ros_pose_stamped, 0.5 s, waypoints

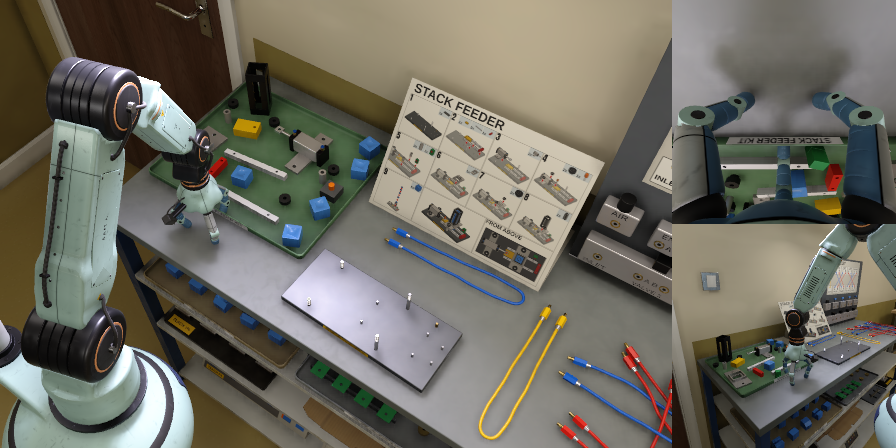R 389 129 918, 1 0 -100, 49 87 1, 78, tips 0 -45 147, 38 22 147, -44 25 147. Base. Camera -181 -621 2104, 49 35 -80, 57 -82 -1
pose: {position: {x: 0.3894, y: 0.1294, z: 0.9182}, orientation: {x: 0.254, y: 0.967, z: 0.003, w: 0.007}}
gripper: {position: 0.0779}
thumb: {thumb_x: 0.0000, thumb_y: -0.0454, thumb_z: 0.1467}
index: {index_x: 0.0384, index_y: 0.0220, index_z: 0.1468}
middle: {middle_x: -0.0444, middle_y: 0.0253, middle_z: 0.1469}
base: {forward: 0.0000, left: 0.0000, turn_left: 0.000}

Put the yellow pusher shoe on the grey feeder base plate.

pose: {position: {x: 0.3464, y: 0.1300, z: 0.9182}, orientation: {x: 0.254, y: 0.967, z: 0.001, w: 0.002}}
gripper: {position: 0.0643}
index: {index_x: 0.0386, index_y: 0.0226, index_z: 0.1468}
middle: {middle_x: -0.0325, middle_y: 0.0189, middle_z: 0.1458}
base: {forward: -0.0007, left: 0.0002, turn_left: 0.000}
